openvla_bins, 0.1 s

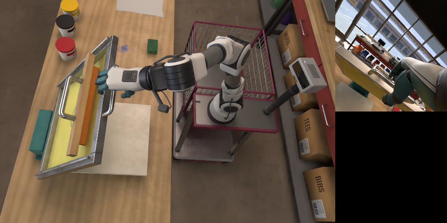R -167 -57 724, -46 21 86, -88 -21 -42, 49, tips 15 11 124, 21 77 126, 5 73 125, -12 79 122. Camera 2120, 13 -40 -91

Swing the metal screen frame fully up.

133 125 120 128 128 128 159 128 128 128 128 128 128 127 129 129 128 128 128
